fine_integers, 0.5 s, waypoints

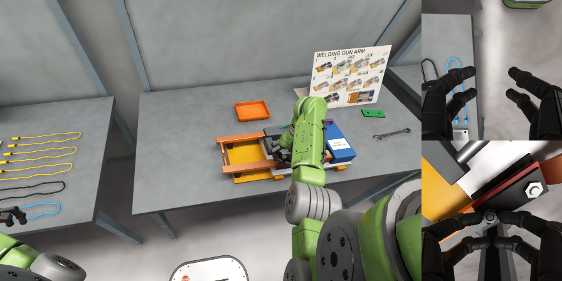R 453 -356 106, -15 10 -98, -55 -83 0, 19, tips 18 -18 130, 18 16 130, -18 10 128, -18 -10 128. L 303 534 183, 0 0 -100, -100 0 0, 45, tips 18 31 147, 18 -30 147, -18 -30 147, -18 30 147. Base. Head -9 54. Camera 105 -10 800, 57 -9 -81, -15 -99 0
45285,-35570,10635,-29482,8887,2598,1883,1832,-1836,12993,1842,1647,13034,-1842,1008,12764,-1842,-1018,12759,30335,53410,18308,-22215,22170,35,4523,1842,3078,14693,1842,-3044,14659,-1842,-3041,14658,-1842,3044,14660,0,0,0,-1514,9487

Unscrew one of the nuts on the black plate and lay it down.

47169,-34792,10611,-19078,23206,1682,2613,1833,-2151,13043,1842,2094,13031,-1842,2035,13055,-1842,-1956,12966,30332,53411,18309,-22215,22169,30,4547,1842,3076,14698,1842,-3080,14665,-1842,-3077,14665,-1842,3079,14666,-1,22,0,-1511,9487
